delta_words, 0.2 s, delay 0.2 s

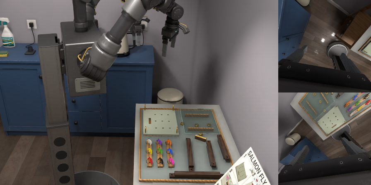R 161 592 1539, -6 99 11, -44 8 -90, 110. L -9 722 2023, 0 100 0, 26 0 -96, 110. Base. Camera 1850, 1 48 88, 100 -1 0

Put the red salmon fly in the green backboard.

R right 22 down 54 near 43 tipaway 1 cw 37 tipleft 7 L right 0 B500500500
